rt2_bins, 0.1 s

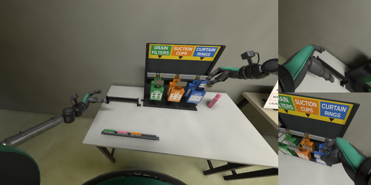R 547 -343 333, 5 51 -86, 100 -8 1, 4, tips 16 36 124, 24 55 126, 7 56 125, -10 43 56, -22 42 51. L 509 309 189, 60 -71 -38, -76 -65 1, 96, tips 15 12 123, 24 -105 125, 6 -107 125, -10 -40 66, -21 -39 59. Base. Head 6 43. Camera 86 8 653, 72 7 -69, 10 -100 0

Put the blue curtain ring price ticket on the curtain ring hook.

0 128 128 127 128 128 128 255 128 128 128 128 128 128 128 128 128 128 128 128 128 128 128 128 128 128 128 128 128 0 128 128 128 128 128 128 128 128 128 128 128 128 128 128 128 128 128 128 128 128
